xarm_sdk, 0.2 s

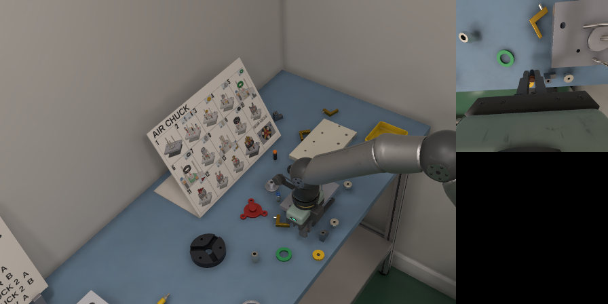R 527 240 61, 0 0 -100, 36 -93 0, 11. Base. Camera -197 790 1256, 64 -31 -70, -51 -85 -9
arm.set_servo_cartesian([527.3, 239.7, 61.0, -179.9, 0.0, 21.2])
arm.set_gripper_position(83)
base.move(0.0, 0.0, 0.0)

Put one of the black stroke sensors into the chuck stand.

arm.set_servo_cartesian([547.0, 222.2, 94.7, -179.9, 0.0, 20.9])
arm.set_gripper_position(0)
base.move(-0.1, 0.1, 0.0)
